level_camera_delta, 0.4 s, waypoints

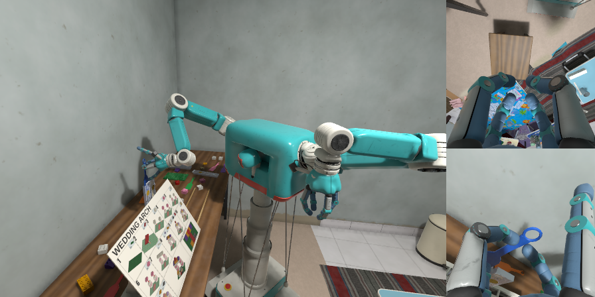R -357 408 890, -96 26 14, 15 0 99, 10, tips 0 -11 111, 84 0 118, 0 12 111, -75 0 122. L 274 350 486, 0 100 0, -1 0 100, 23, tips 0 18 123, 18 0 123, 0 -18 123, -18 0 123. Base. Camera 710, 1 33 94, 100 -3 0

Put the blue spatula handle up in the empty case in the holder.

R499546500496499472490t500507495i501500500m500490493r500500500 L500500500500500500499t500500500i500500500m500500500r500500500 B500500500
